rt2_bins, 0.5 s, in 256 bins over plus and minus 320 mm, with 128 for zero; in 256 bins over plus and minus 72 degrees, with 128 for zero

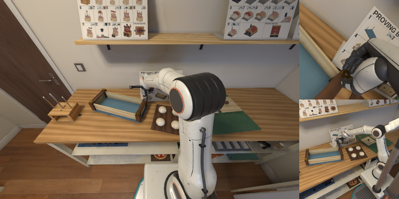R 683 197 1008, 0 0 -100, 100 5 0, 21, tips 22 45 177, 34 87 178, 9 88 178, -14 57 93, -30 55 84. Base. Head 0 44. Camera 24 157 1615, 72 0 -70, 0 -100 0

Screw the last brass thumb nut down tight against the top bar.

0 128 128 128 128 128 129 249 129 136 124 127 124 127 127 124 126 128 128 125 128 128 126 128 128 128 128 128
